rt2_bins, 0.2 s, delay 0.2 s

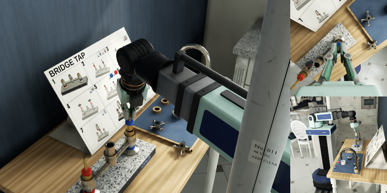R 260 560 174, 21 25 -95, 77 -64 1, 7. Camera -357 144 724, 72 42 -55, 51 -86 0

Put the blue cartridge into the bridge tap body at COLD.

0 128 128 124 128 128 128 255
